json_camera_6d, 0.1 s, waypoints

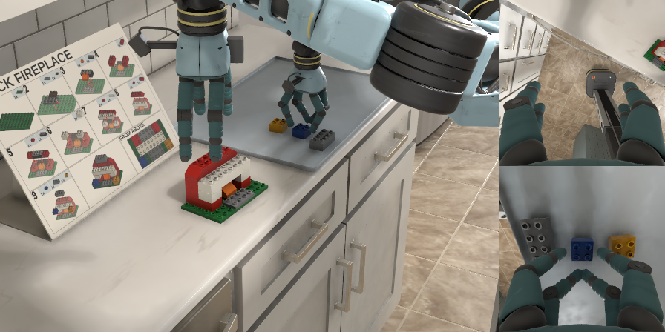R 128 -102 1795, 2 88 48, -83 -25 49, 41, tips 19 -29 131, 19 29 131, -19 4 130, -19 -5 130. L -54 -50 1028, 2 88 48, 8 -48 87, 112, tips 19 66 131, 19 -66 131, -19 -66 131, -19 66 131. Base. Camera 1726, -1 -88 -48
{"right": {"position": [0.128, -0.102, 1.795], "rotation": [-0.552, 0.410, -0.726, -0.834, -0.253, 0.491], "gripper": 0.041, "thumb": [0.019, -0.029, 0.131], "index": [0.019, 0.029, 0.131], "middle": [-0.019, 0.004, 0.130], "ring": [-0.019, -0.005, 0.130]}, "left": {"position": [-0.054, -0.050, 1.028], "rotation": [-0.997, -0.026, 0.079, 0.081, -0.483, 0.872], "gripper": 0.112, "thumb": [0.019, 0.066, 0.131], "index": [0.019, -0.066, 0.131], "middle": [-0.019, -0.066, 0.131], "ring": [-0.019, 0.066, 0.131]}, "base": [0.000, 0.000, 0.000]}

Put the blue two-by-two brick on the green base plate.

{"right": {"position": [0.127, -0.096, 1.797], "rotation": [-0.552, 0.410, -0.726, -0.834, -0.254, 0.490], "gripper": 0.042, "thumb": [0.019, -0.029, 0.131], "index": [0.019, 0.029, 0.131], "middle": [-0.019, -0.031, 0.103], "ring": [-0.019, 0.031, 0.103]}, "left": {"position": [-0.054, -0.050, 1.028], "rotation": [-0.997, -0.026, 0.078, 0.081, -0.484, 0.871], "gripper": 0.112, "thumb": [0.019, 0.066, 0.131], "index": [0.019, -0.066, 0.131], "middle": [-0.019, -0.066, 0.131], "ring": [-0.019, 0.066, 0.131]}, "base": [0.000, 0.001, 0.000]}
